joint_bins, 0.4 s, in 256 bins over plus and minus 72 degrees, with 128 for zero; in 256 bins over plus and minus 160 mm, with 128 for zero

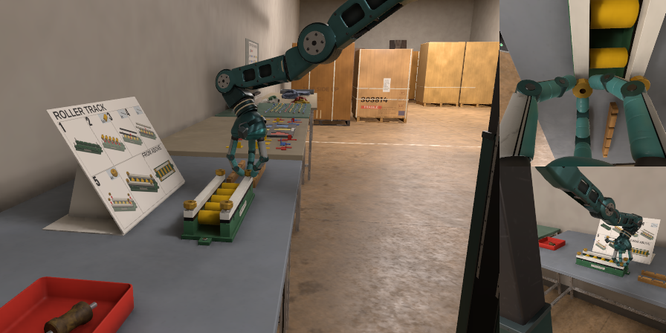R joints 25 47 30 9 -114 13, 504 -182 78, 3 -2 -100, 79 -61 3, 21, tips 0 -19 151, 16 9 151, -17 10 151. Torso joints 826. Base. Camera 443 895 349, 5 -97 -23, -100 -5 0

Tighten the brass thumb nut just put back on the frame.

137 112 159 170 143 210 10 128 128 128 128 128 128 128 128 128 128 128 128 128
